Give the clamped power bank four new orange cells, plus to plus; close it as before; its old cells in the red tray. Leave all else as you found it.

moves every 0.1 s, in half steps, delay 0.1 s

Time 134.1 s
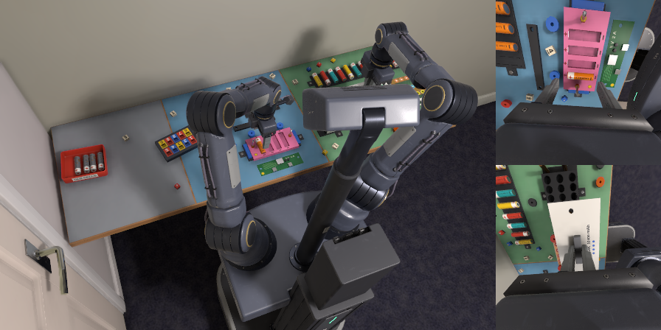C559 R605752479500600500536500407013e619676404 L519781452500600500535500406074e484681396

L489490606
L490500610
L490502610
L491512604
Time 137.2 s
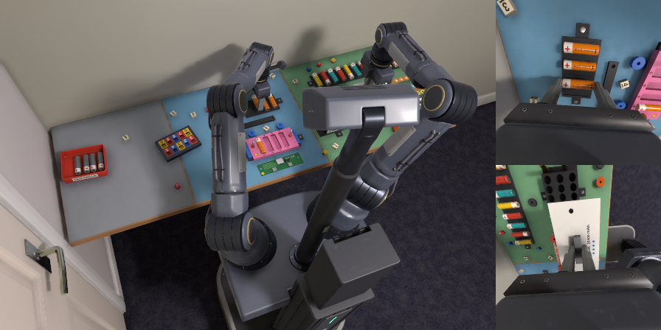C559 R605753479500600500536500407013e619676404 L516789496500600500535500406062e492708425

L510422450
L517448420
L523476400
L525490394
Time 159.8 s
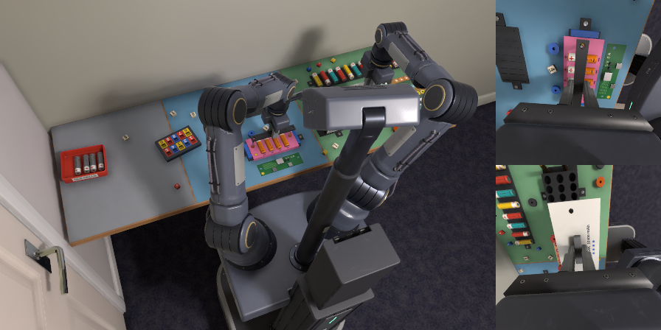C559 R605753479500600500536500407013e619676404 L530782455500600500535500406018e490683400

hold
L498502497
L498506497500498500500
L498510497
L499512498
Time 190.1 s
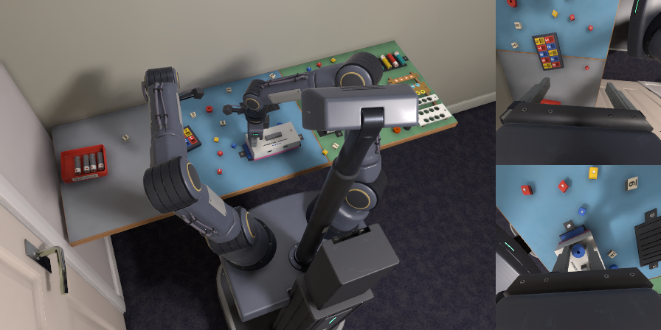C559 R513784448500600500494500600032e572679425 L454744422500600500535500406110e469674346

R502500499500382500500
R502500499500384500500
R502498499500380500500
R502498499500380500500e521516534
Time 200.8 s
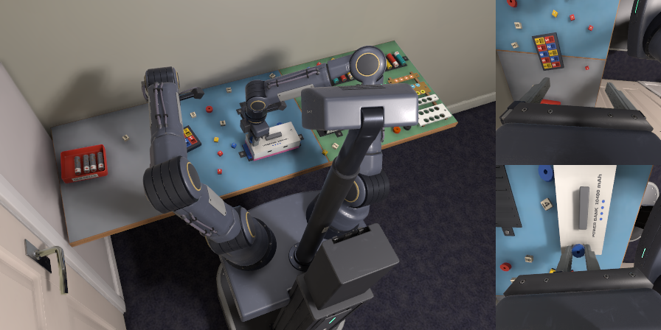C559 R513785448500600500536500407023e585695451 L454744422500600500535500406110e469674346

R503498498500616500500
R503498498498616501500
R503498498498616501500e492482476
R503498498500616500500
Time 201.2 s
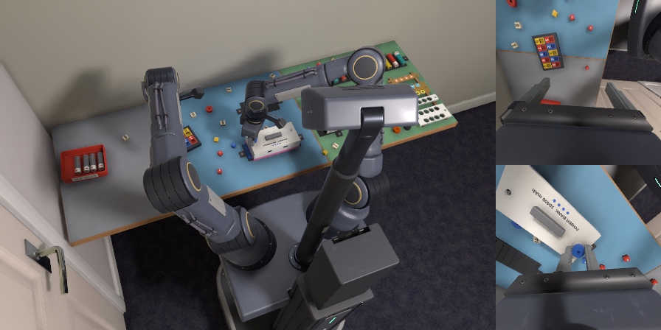C559 R513785448500600500444500417023e582688443 L454744422500600500535500406110e469674346

R503498498500618500500
R502498496498616501500
R502498496498616501500
R502498496500616500500e489486476
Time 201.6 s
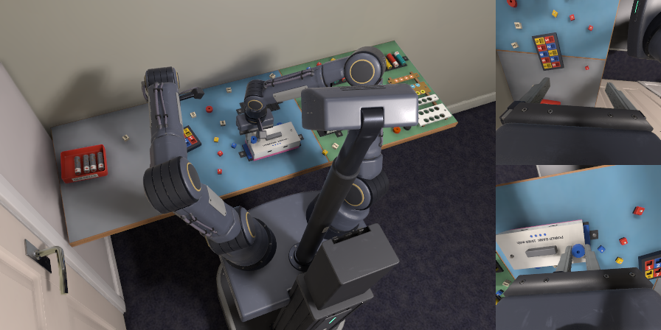C559 R513785449500600500402500479023e579685438 L454744422500600500535500406110e469674346

R502498496500618500500
R502498496501614502500
R502498496501616502500
R502498496500620500500
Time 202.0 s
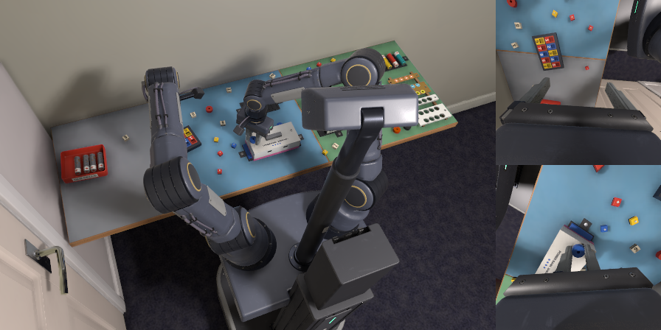C559 R513785448500600500420500560024e576682432 L454744422500600500535500406110e469674346

R502498496498622501500
R503498498500616500510e488490477
R503498498500574500508
R503498498
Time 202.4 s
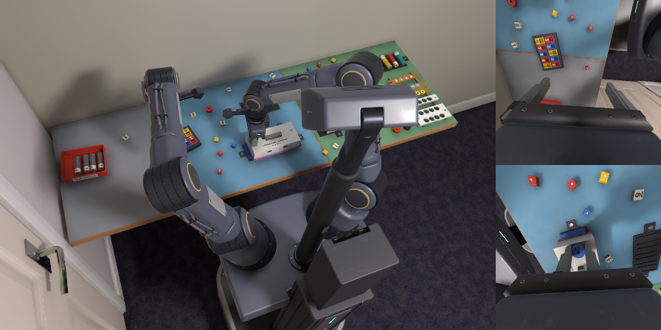C559 R513785448500600500487500599024e573680426 L454744422500600500535500406110e469674346

R503498498500508500500
hold
hold
hold
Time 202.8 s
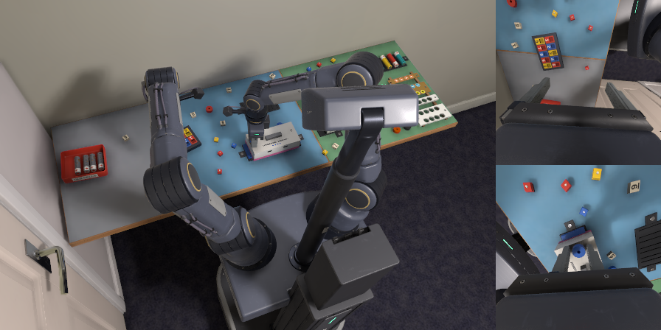C559 R513785448500600500493500600033e572679426 L454744422500600500535500406110e469674346

hold
R502484499
R503468500500494500500
R509464506500456500500
R518470514500414500503
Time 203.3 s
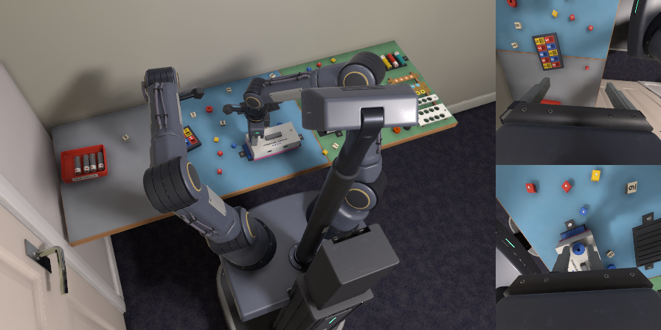C559 R513781448500600500492500600033e574679425 L454744422500600500535500406110e469674346

R522480519500394500500
R520488520500388500500
R520494520500384500500
R520496520500382500500
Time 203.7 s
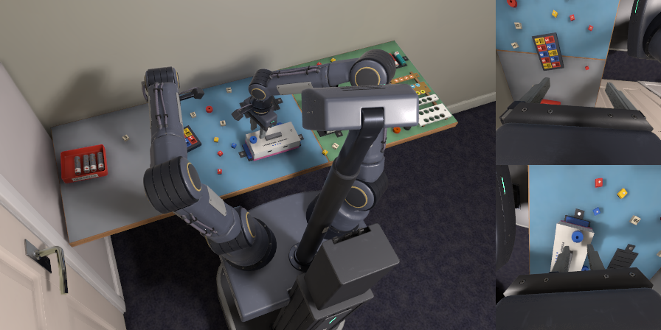C559 R517777452500600500427500569036e581679429 L454744422500600500535500406110e469674346

R522498519500384500500
R522498519500384500500e529514528
R522498519500384500500e529516528
R522500519500382500500e526516525
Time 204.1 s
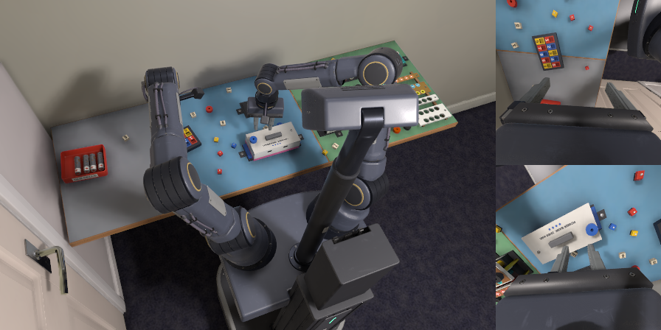C559 R521776457500600500401500488036e587682434 L454744422500600500535500406110e469674346

R519500518500382500500e525516524
R520500520500382500500e525516524
R520498520500384500500e527516522
R522498519501382502500e528518521
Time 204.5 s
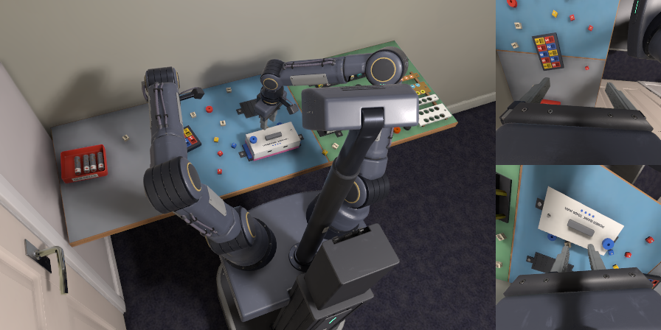C559 R525776461500600499445500416036e593685439 L454744422500600500535500406110e469674346

R522500519500382500500e528520521
R522500519502384499500e524520522
R520500520500382500500e527522522
R520500520500382500500e527522522
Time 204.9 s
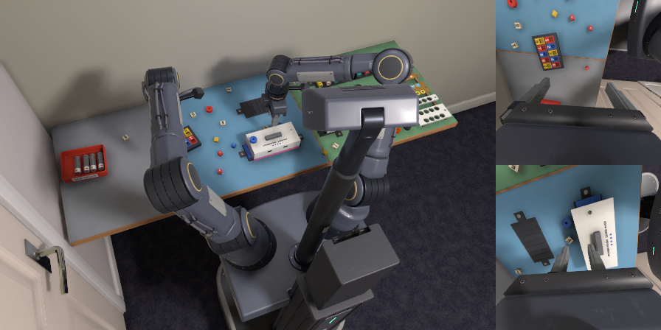C559 R530776465500600500529500404036e599689444 L454744422500600500535500406110e469674346

R519502518500384500500e526524521
R520502517501382502500e528526521
R522506519501382502500e528530521
R520510520500388500500e525530524
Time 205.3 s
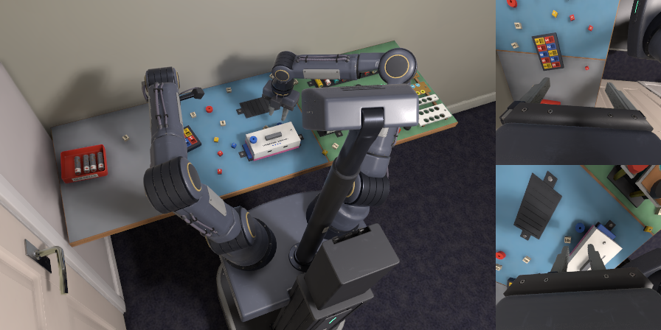C559 R534777470500600500593500462036e606694448 L454744422500600500535500406110e469674346

R516516515500408500500e517530522
R512518509500432500500e513524518
R508514504500462500500
R503504500502486499500
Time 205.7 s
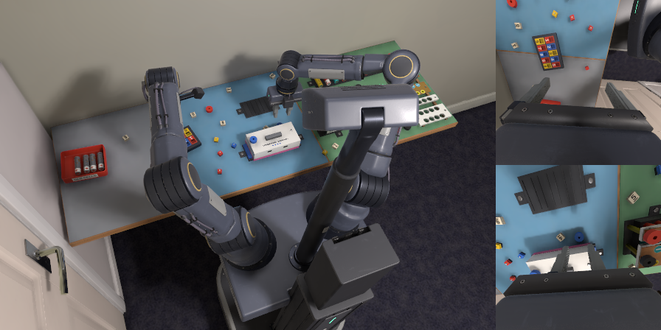C559 R537780473500600499595500530036e610700453 L454744422500600500535500406110e469675346

hold
hold
hold
R502526499500502503500
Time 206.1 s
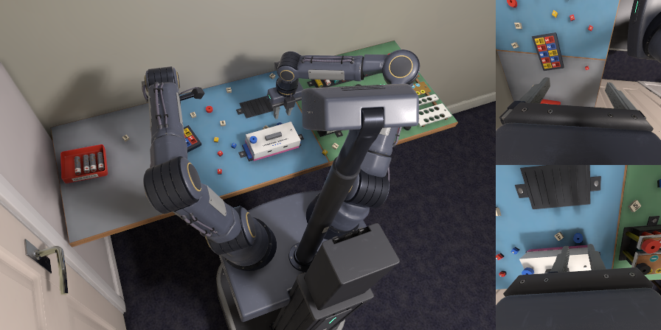C559 R538781474501600500593499536036e610701453 L454744422500600500535500406110e469674346

R500554500
R502568499500502500500
R500562497
R500548497
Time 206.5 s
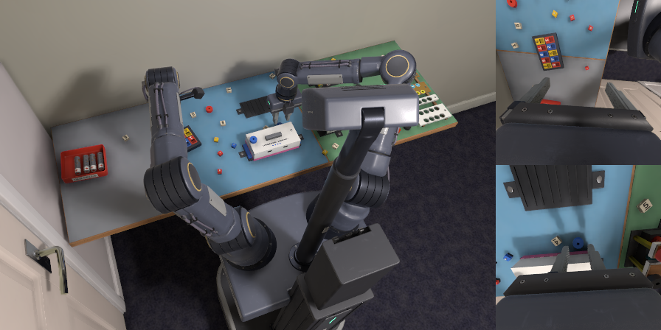C559 R538790474500600500594500535036e609704456 L454744422500600500535500406110e469674346

R500532497
R500516497
R502504499
hold
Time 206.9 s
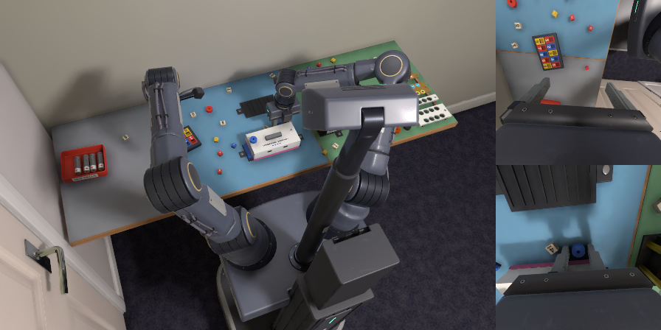C559 R538798474500600500594500535036e608708459 L454744422500600500535500406110e469674346

R502500499500500500475
hold
hold
hold
hold
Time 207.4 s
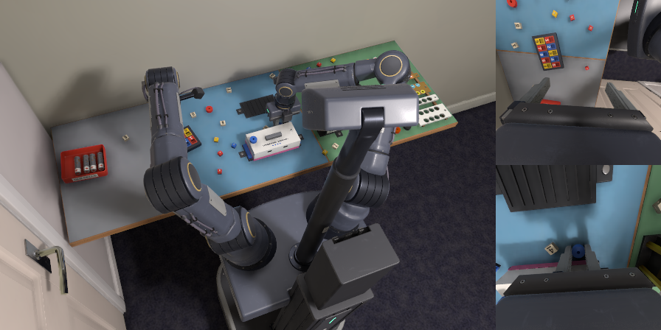C559 R538798474500600500594500535024e608708459 L454744422500600500535500406110e469674346

hold
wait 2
R500472500
R500442500e511480484
R500416497e514470475
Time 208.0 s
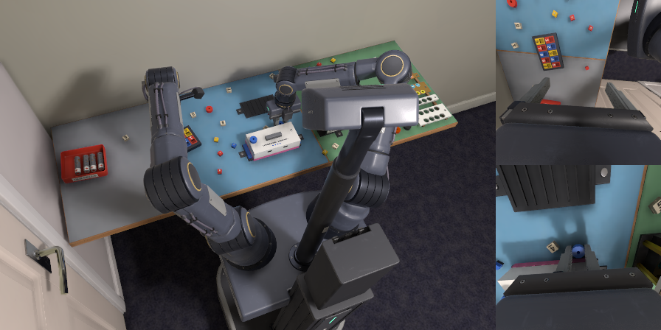C559 R538794474500600500594500535023e608707458 L454744422500600500535500406110e469674346

R505408494500496500500e516464468
R524432465500474500500e530466463
R540468437500452500500
R540496437500454500500
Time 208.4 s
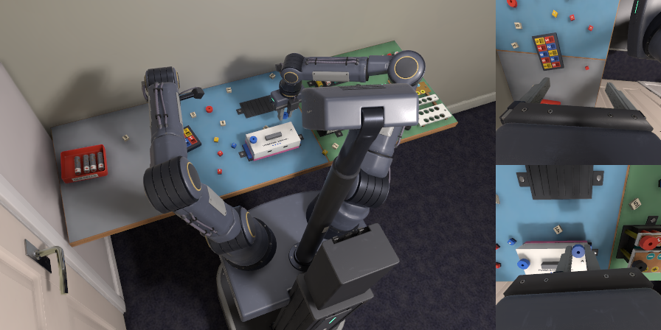C559 R541779469500600500588500547023e613699451 L454744422500600500535500406110e469674346

R531510454500466500500
R515510476497482500500
R504504492
hold
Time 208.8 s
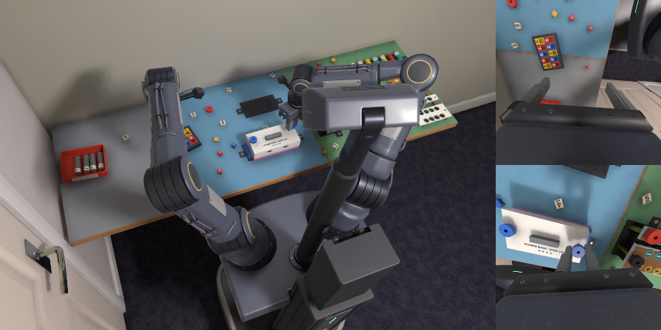C559 R546780461500600500576501565023e619697446 L454744422500600500535500406110e469674346

hold
hold
R502508499503498500500
R500518497
R500516497
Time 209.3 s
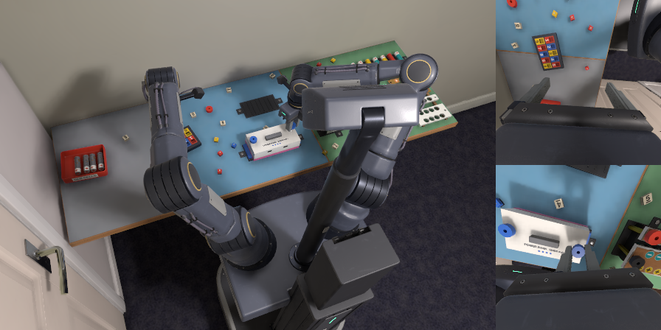C559 R546781461500600500576500565023e619697446 L454744422500600500535500406110e469674346

R500510500
R500506500
R502506499500508500500
R500504497500550500500
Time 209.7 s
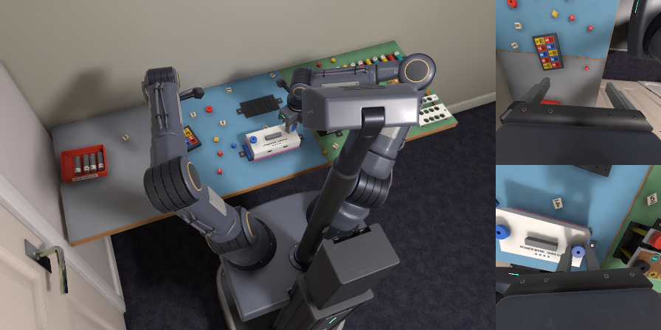C559 R546784461500600500576500565023e618698448 L454744422500600500535500406110e469674346

R502502499500594500500
R502502499500616500500e483476480
R502502499500620500500
R502502499500622500500
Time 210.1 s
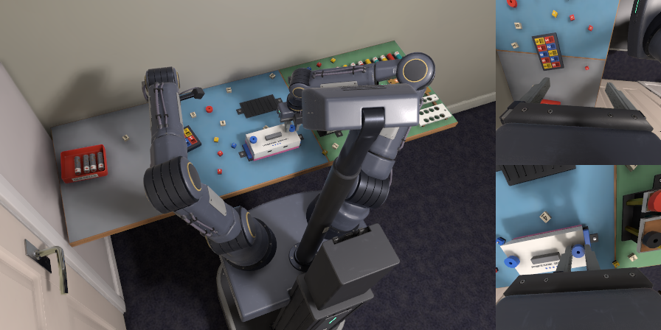C559 R546784461500600500599500515023e616694444 L454744422500600500535500406110e469674346

R502502499500620500500
R502502499500618500500
R502502499500620500500
R502502499500620500500e486486485
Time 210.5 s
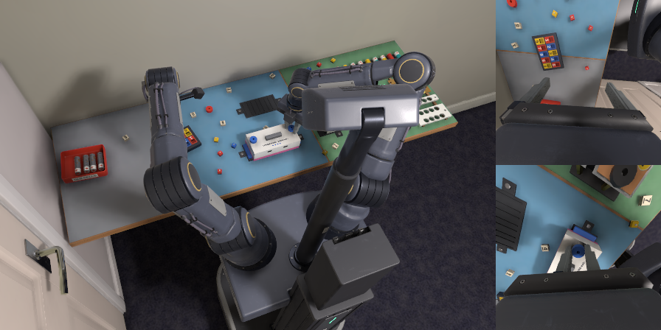C559 R546784461500600500573500432023e612689440 L454744422500600500535500406110e469674346

R502502499500618500500
R502502499501618502500
R502502499501620502500
R502502499500618500500
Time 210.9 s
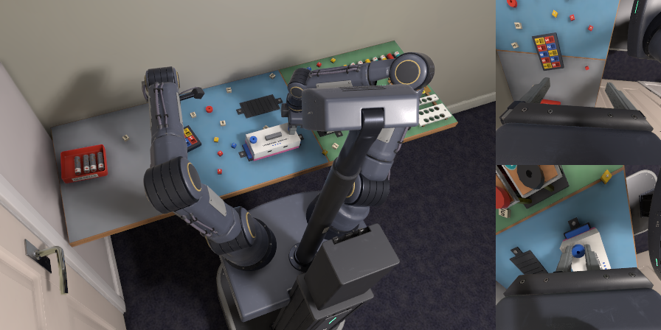C559 R546784461500600500493500400023e608685436 L454744422500600500535500406110e469675346

R502502499501620502500
R502502499501620502500
R502502499500618500500
R502502499500620500500e488492491
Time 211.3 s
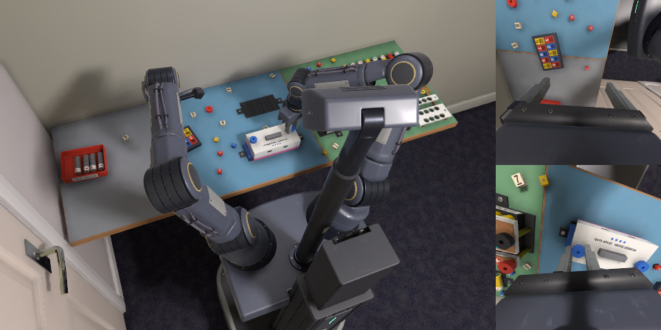C559 R546784461500600500419500442023e604682432 L454744422500600500535500406110e469675346

R502502499501618502500
R502502499501618502500
R502502499500620500500
R500502497501618502500
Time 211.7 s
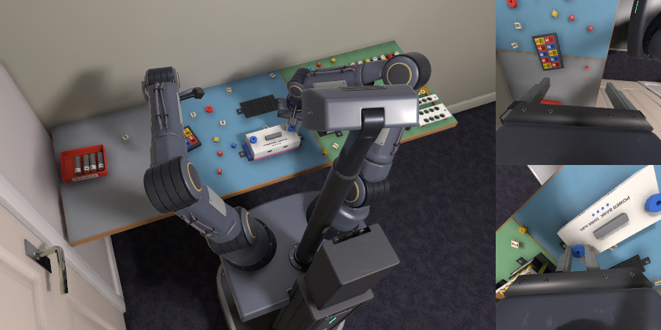C559 R546784461500600500404500527023e601680430 L454744422500600500535500406110e469675346

R500500497501620502500
R500500497500620500500
R500500497500616500500
R500500497501616502500
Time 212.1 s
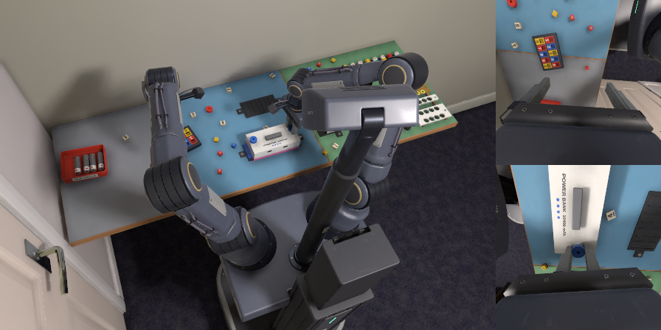C559 R546784461500600500460500592023e598678427 L454744422500600500535500406110e469675346

R502500499501610502500e490494493
R502500499501570502500
R502500499501528502500
hold
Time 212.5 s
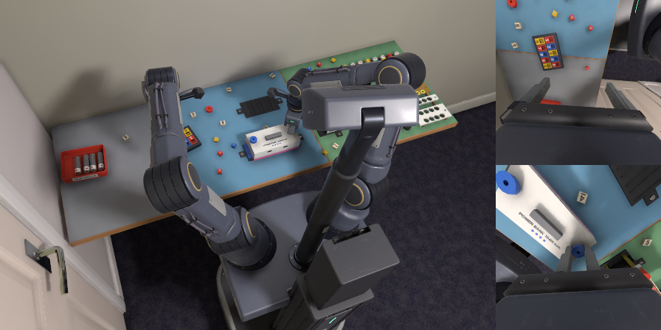C559 R546784461500600500531500595023e596677425 L454744422500600500535500406110e469674346

hold
R502500499500498500510
R502500499500498500509
hold
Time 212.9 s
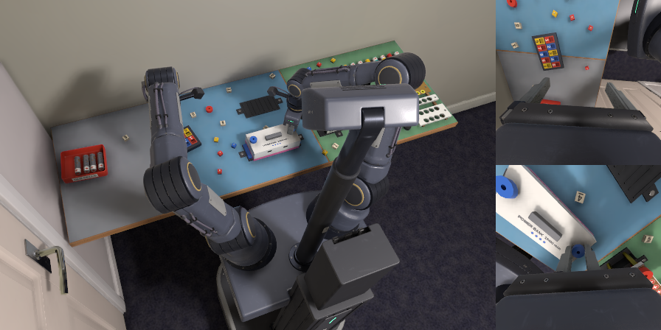C559 R546784461500600500533500594023e595677425 L454744422500600500535500406110e469674346

hold
hold
hold
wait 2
R499498498501452502500
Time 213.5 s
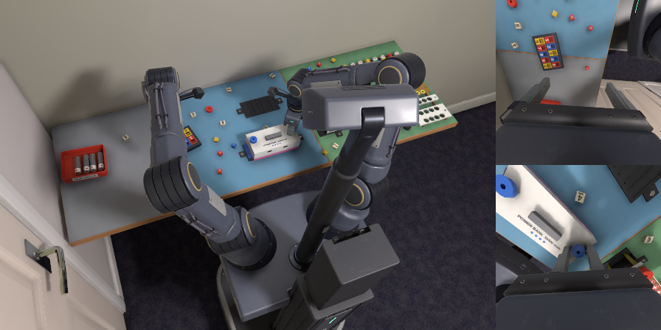C559 R546784461500600500533500595032e596677425 L454744422500600500535500406110e469674346

R499496498500402500500
R502496499500384500500
R502498499500382500500
R502498499500382500500
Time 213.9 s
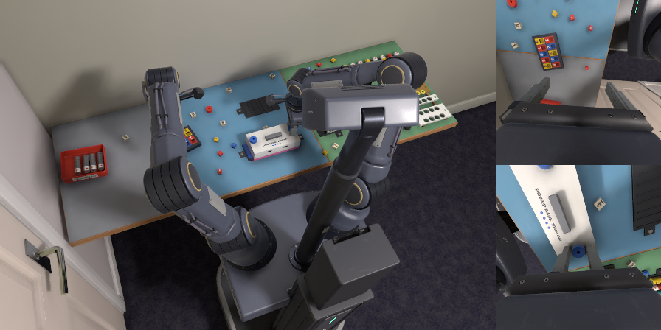C559 R546784461500600500476500597032e598678426 L454744422500600500535500406110e469674346

R502500499500382500500
R502500499500380500500e519512516
R500500497500382500500
R502498499500382500500
